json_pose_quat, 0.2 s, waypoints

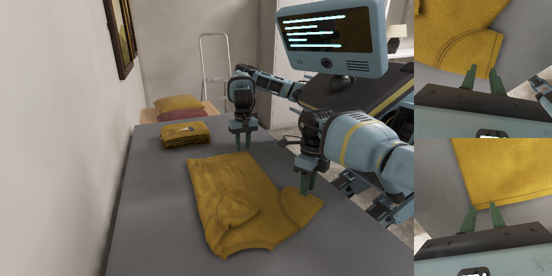R 458 -138 41, 0 0 -100, 100 2 0, 31. L 375 200 46, 1 1 -100, -85 -53 -2, 30. Base. Camera 755 709 483, -15 -90 -41, -98 19 -6
{"right": {"position": [0.458, -0.138, 0.041], "rotation": [0.001, -0.700, -0.714, -0.001], "gripper": 0.031}, "left": {"position": [0.375, 0.200, 0.046], "rotation": [0.008, -0.874, 0.486, -0.004], "gripper": 0.030}, "base": [0.000, 0.000, 0.000]}

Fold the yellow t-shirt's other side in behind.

{"right": {"position": [0.458, -0.138, 0.033]}, "left": {"position": [0.375, 0.200, 0.036]}}
